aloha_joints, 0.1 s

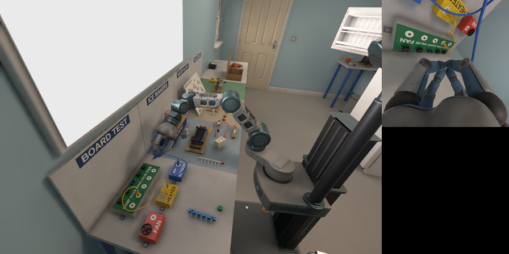R joints 45 -41 36 68 -54 36 -22, 713 85 214, 35 64 -69, 24 65 72, 5, tips 0 -10 157, 14 0 160, 0 13 160, -12 0 157. Torso joints 542. Base. Camera 482 713 824, 8 -82 -57, -99 -11 2
[0.777, -0.721, 0.636, 1.188, -0.942, 0.629, -0.389, 0.03, 0.000, -0.010, 0.157, 0.014, 0.000, 0.160, 0.000, 0.013, 0.160, -0.012, 0.000, 0.157, 0.542, 0.000, 0.000, 0.000]

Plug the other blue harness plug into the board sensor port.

[0.677, -0.610, 0.715, 1.104, -0.990, 0.621, -0.199, 0.00, 0.000, -0.008, 0.156, 0.004, 0.000, 0.155, 0.000, 0.004, 0.155, -0.009, 0.000, 0.155, 0.542, 0.000, 0.000, 0.000]
